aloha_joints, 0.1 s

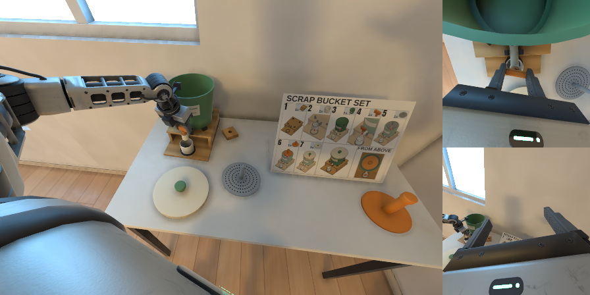R joints 82 54 -14 126 -100 77 7, 389 -180 684, 81 58 -7, 55 -72 43, 110. L joints 66 68 -83 95 -110 60 32, 486 378 138, 30 0 -95, 0 -100 0, 41. Torso joints 470. Base. Head 26 49. Camera 110 34 580, 59 29 -75, 44 -90 0
[1.153, 1.187, -1.453, 1.663, -1.917, 1.055, 0.556, 0.37, 1.436, 0.946, -0.250, 2.202, -1.751, 1.342, 0.128, 1.00, 0.470, 0.000, 0.000, 0.000, 0.451, 0.850]

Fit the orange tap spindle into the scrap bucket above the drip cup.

[1.149, 1.192, -1.451, 1.648, -1.878, 1.034, 0.414, 0.54, 1.437, 0.946, -0.251, 2.202, -1.752, 1.342, 0.128, 1.00, 0.470, 0.000, 0.000, 0.000, 0.449, 0.850]
